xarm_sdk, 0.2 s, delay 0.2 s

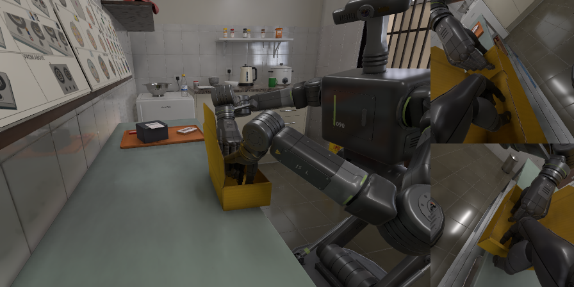R 472 -99 861, 0 -8 -100, 13 99 -8, 13, tips 15 28 125, 15 69 125, 6 43 73, -10 41 64, -21 39 59. L 494 28 837, 7 -1 -100, 3 100 -1, 11, tips 15 -29 124, 16 -66 125, 7 -44 72, -10 -41 65, -21 -39 59. Base. Camera 745 562 1169, -29 -90 -33, -95 31 -1
right.set_servo_cartesian([471.7, -99.2, 860.5, -175.2, 0.4, 172.8])
right.set_gripper_position(118)
right.move_thumb(15.0, 27.6, 124.6)
right.move_index(14.6, 68.9, 125.0)
right.move_middle(6.4, 43.0, 72.7)
right.move_ring(-9.6, 40.9, 63.9)
right.move_little(-21.3, 39.3, 58.6)
left.set_servo_cartesian([494.3, 28.0, 836.5, -179.7, 4.1, 178.4])
left.set_gripper_position(95)
left.move_thumb(14.9, -28.9, 123.7)
left.move_index(15.8, -65.5, 124.9)
left.move_middle(6.6, -43.7, 72.4)
left.move_ring(-9.9, -40.6, 64.7)
left.move_little(-21.0, -39.2, 58.8)
base.move(0.0, 0.0, 0.0)

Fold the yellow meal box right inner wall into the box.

right.set_servo_cartesian([476.7, -100.9, 864.4, -176.1, 0.1, 172.8])
right.set_gripper_position(110)
right.move_thumb(14.8, 27.5, 124.6)
right.move_index(14.7, 65.7, 125.1)
right.move_middle(6.3, 44.1, 74.6)
right.move_ring(-9.6, 40.0, 65.7)
right.move_little(-21.1, 39.4, 58.9)
left.set_servo_cartesian([494.2, 28.8, 831.2, -180.0, 3.9, 178.4])
left.set_gripper_position(144)
left.move_thumb(14.8, -24.9, 124.6)
left.move_index(15.4, -68.6, 125.6)
left.move_middle(6.6, -43.6, 72.4)
left.move_little(-20.7, -39.2, 58.9)
base.move(0.1, 0.0, 0.0)
